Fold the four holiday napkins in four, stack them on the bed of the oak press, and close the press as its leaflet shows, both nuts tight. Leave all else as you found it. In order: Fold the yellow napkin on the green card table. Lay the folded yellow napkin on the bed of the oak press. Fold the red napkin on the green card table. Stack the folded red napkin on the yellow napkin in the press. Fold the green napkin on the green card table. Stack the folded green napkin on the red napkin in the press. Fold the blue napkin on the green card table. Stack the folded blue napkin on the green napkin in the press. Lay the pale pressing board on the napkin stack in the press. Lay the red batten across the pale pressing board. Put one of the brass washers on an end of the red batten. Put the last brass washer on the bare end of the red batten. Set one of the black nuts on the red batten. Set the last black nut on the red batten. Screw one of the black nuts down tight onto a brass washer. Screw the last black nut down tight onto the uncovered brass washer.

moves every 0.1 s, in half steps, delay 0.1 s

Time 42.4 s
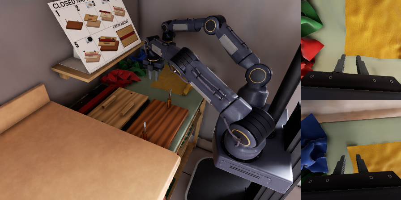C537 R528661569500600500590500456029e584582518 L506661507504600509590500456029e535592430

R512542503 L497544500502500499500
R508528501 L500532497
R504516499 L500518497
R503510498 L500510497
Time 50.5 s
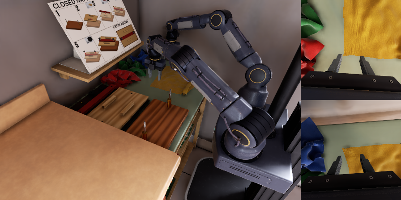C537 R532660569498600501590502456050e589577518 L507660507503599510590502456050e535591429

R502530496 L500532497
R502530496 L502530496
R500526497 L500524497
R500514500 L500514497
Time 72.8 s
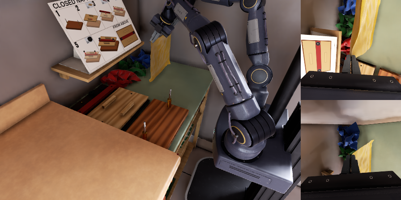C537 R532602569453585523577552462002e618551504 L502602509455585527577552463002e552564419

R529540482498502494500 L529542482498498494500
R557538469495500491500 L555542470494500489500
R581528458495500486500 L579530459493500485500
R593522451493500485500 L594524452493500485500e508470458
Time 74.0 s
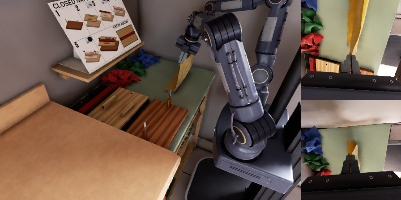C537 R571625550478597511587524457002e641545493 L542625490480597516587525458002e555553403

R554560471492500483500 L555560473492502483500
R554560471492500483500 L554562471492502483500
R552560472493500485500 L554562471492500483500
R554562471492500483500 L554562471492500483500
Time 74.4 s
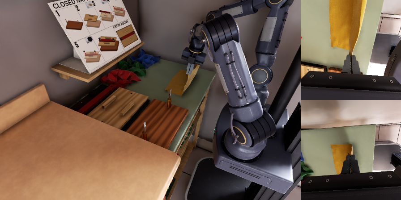C537 R583638544490599505589511456002e641546494 L553638484492599510589512457002e554554404

R550556474492500486500 L549556475493502485500
R534536481495500491500 L532536483494500489500
hold
L502500496
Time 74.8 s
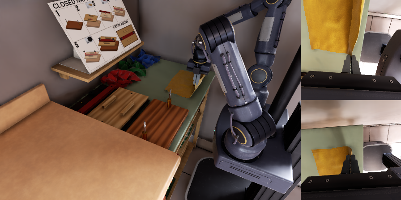C537 R592649539499600501590501456002e640546495 L563649480502600505590501456002e552556407

hold
hold
R500498497499500498500
hold
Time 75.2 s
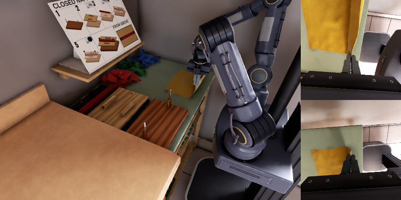C537 R592649539500600501590501456002e640546495 L563650479502600505590500456002e552556407

hold
hold
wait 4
R485502504 L485502504
R471506512 L471506512500502500500
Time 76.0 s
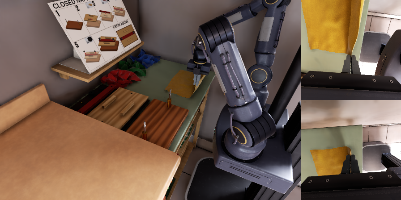C537 R592649539500600500590500456002e639546495 L563650479502600505590500456002e552556407

R462508517 L464508515
R463508514 L465508514
R464508513 L464508513
R465508514 L464510513
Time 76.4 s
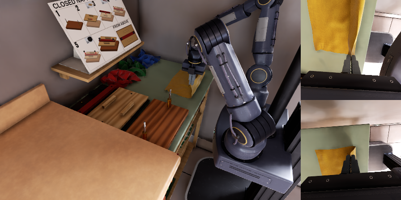C537 R585651542501600500590499456002e632547499 L556651483502600504590500456002e549559409

R464514515 L464514515
R464520515 L462520517
R462524517 L462524517498500501500
R462524517 L464524515
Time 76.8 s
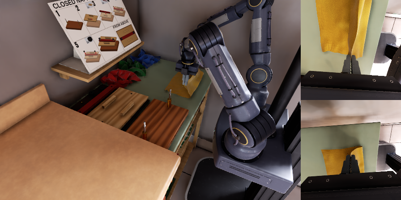C537 R578655546500600500590500456002e624550503 L548655486502600504590500456002e546563412

R464524515 L465524517
R465524514 L464524515498500501500
R471524512 L471524512
R477524510 L481524508498500501500
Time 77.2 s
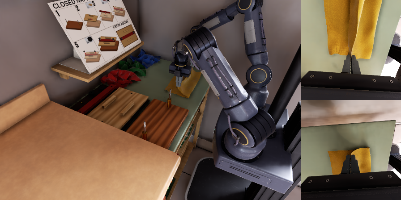C537 R570660550500600500590500456002e615554507 L540660490502600503590500455002e543569417

R483522508 L486524505
R483524508 L488524504498500501500
R482524506 L488524504497500502500
R482522506 L489522506
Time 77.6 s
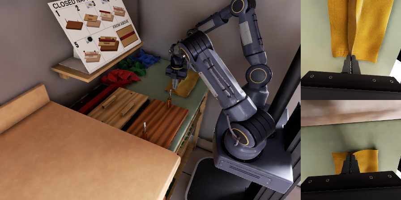C537 R565666552500600500590500456002e610558510 L536666492501600501590500455002e541573420

R490512503 L492514503
hold
hold
hold
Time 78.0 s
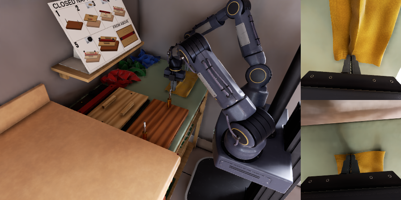C537 R563669554500600500590500456002e607560512 L534669493500600500590500455002e541575423

hold
R500504497 L502504496
R502508496 L502510496
R502510496 L502512496
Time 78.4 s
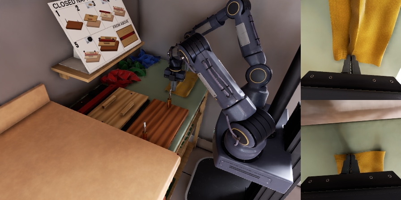C537 R563670553500600500590500456002e606560512 L535670493500600500589500455002e541575423

R500510497500500500510 L500510497500500500510
R502506499 L500506497
hold
hold
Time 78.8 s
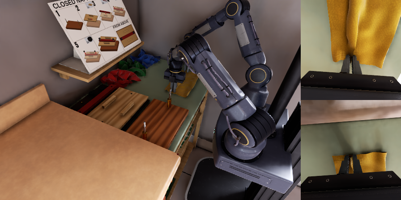C537 R563672553500600500590500456012e606561513 L535672493500600500589500455012e540576423

R499500498500500500510 L500500500500500500510
R496500501 L496500501
R491500502500500500507 L491500502500500500507
R490500503 L490500503
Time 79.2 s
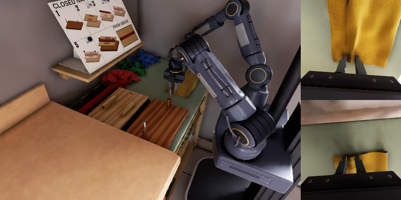C537 R562672554500600500590500456028e605561513 L534672493500600500589500455028e540576423

R490500503500500500506 L490500503500500500506
R490500503 L490500503
R490500503500500500507 L491500502500500500507
R491500502 L491500502
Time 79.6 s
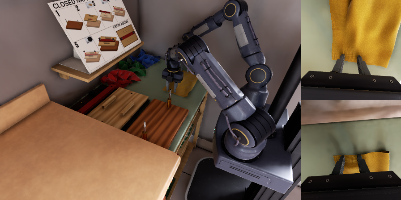C537 R560672555500600500590500456040e604562513 L532672494500600500589500455041e540578424

R492500503500500500507 L491500502500500500507
R492500503 L490500503
R492500503 L492500503
L496500501
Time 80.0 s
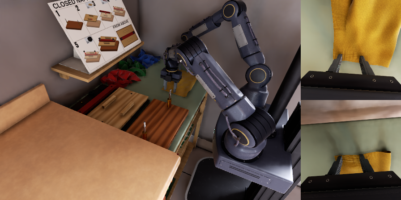C537 R558672556500600499590499456048e603563514 L530672495500600500590500455048e539579425

hold
hold
R500496497 L500496497
R500476497 L500476497
R502452499 L502454499
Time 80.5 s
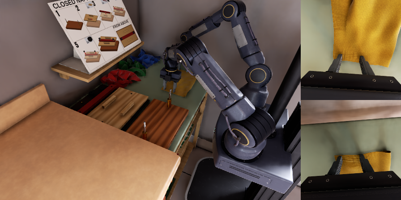C537 R557671556500600499590499456048e602564514 L529671495500600500590500455048e539579425

R502440499 L502440499
R500442497 L500440497
R500464497 L500462497
R502484499
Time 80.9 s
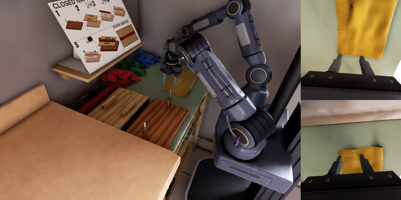C537 R557660556500600499590500456048e606560511 L529660495500600500590500455048e541575422

hold
hold
R490510497500500500494 L495510506500500500494
R479522496501500502489 L488522514500500500488
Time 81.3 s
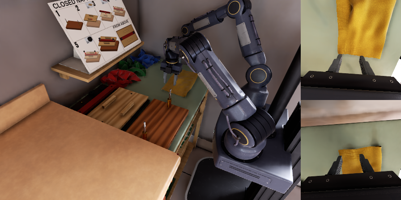C537 R557659556500600499590500456048e606559511 L529659495500600500590500455048e541575422

R475528497 L485530517
R476526496502500499483 L485528514501498502483
R476526496502500499500 L485526514
R479524496 L487524515
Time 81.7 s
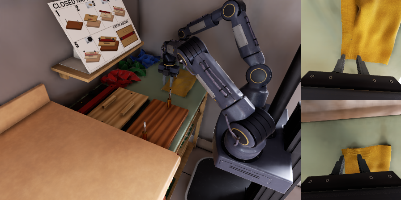C537 R552666556501600500590499456031e602563512 L526666499500600500590500456031e540580426

R488518497 L492520509
R496512498 L497514502
R500508497 L500508497
R500508497 L500508497
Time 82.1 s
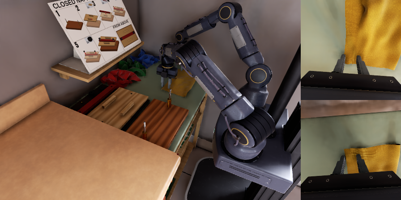C537 R550670556500600500590500456031e598565513 L524670501500600500590500456031e540584429

R500510497 L500510497
R502508499 L500510497
R502504499
hold
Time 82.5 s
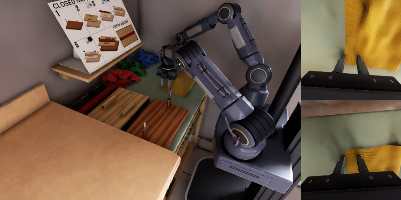C537 R550672556500600500590500456031e597566514 L524672501500600500590500456031e539585429

hold
R500500497500500500494 L502500499500500500495
hold
hold
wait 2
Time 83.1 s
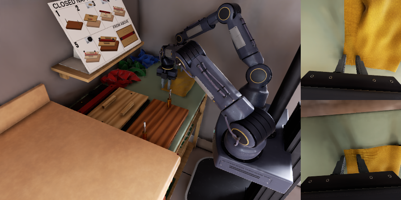C537 R550672556500600500590500456031e597566514 L525672501500600500590500456026e539585429

hold
hold
R502500499501500502500
R500500497501500502496 L500500497502500499496
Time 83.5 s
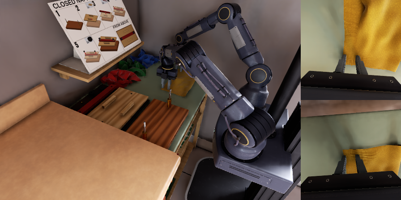C537 R550672556501600500590500456025e597566514 L525672501500600500590500456026e539585429

R499500498 L499500498
R497500500500500500495 L496500501500500500491
R496500501 L496500501
R496500501500500500495 L496500501501500502489
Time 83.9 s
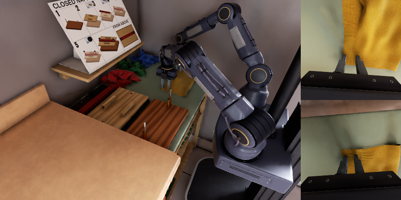C537 R549672556500600500590500456016e597566514 L524672501500600500590500456023e539585429

R494500499 L494500499
R494500499 L494500499
R494500499 L496500501
L497500500
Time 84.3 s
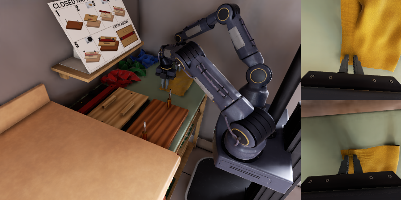C537 R548672556501600500590500456011e596567514 L523672502500600500590500456013e539586430

R497498500
R497494500 L499496498
R499476498 L499476498
R500452497 L500454497
